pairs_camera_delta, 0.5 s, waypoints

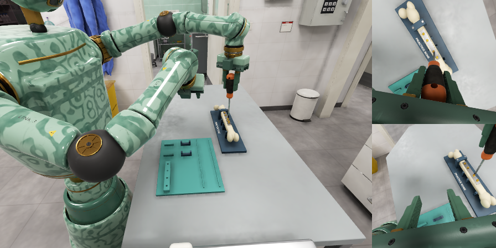R 15 -108 670, 14 21 97, 99 6 -16, 50. L 178 -150 730, 5 83 55, 74 34 -58, 33. Base. Camera 1345, -3 -84 -54

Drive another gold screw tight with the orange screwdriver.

R: position x=+0 y=+0 z=+0 | L: position x=-1 y=+5 z=+4 rotation rx=+0.7 ry=+10.5 rz=+7.0 grip=-33 | base forward=+0 left=+0 turn_left=+0.0
